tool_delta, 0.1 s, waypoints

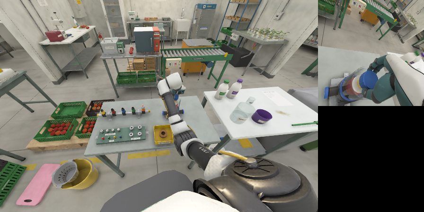R 117 504 578, -1 100 1, 48 0 88, 40, tips 16 19 124, 24 74 125, 6 74 125, -10 42 56, -22 42 51. Base. Head -22 46. Camera 685, 0 72 69, 100 0 0

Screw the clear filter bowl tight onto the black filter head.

R500500500499499603485t501528492i498484496m499484495r499502499l501499501 B500500500 E502500
